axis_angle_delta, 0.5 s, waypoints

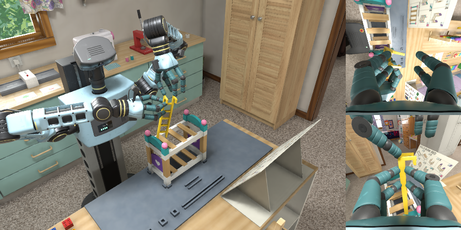R 401 78 385, 32 92 -23, 94 -34 -8, 5, tips 18 -13 130, 19 9 130, -19 11 130, -19 -10 131. L 427 111 452, 33 0 -94, 94 0 33, 49, tips 18 33 131, 19 -32 131, -19 -31 131, -19 33 131. Base. Camera 1071 -427 923, -63 53 -57, 66 75 -4

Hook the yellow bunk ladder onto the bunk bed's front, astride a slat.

right position: 0.2 -0.1 -0.3; rotation: -0.19 0.94 -0.30 0.7; gripper: 0.0; thumb: 0.0 2.4 -1.3; index: 0.0 -3.0 -2.0; middle: 0.0 -3.3 -2.2; ring: 0.0 3.4 -2.4
left position: -1.0 0.2 0.6; rotation: 0.50 -0.02 0.87 6.2; gripper: 4.9; thumb: 0.0 0.0 0.0; index: 0.0 -0.1 0.0; middle: 0.0 -0.7 -0.1; ring: 0.0 0.0 0.0
base: 0.0 0.0 0.0
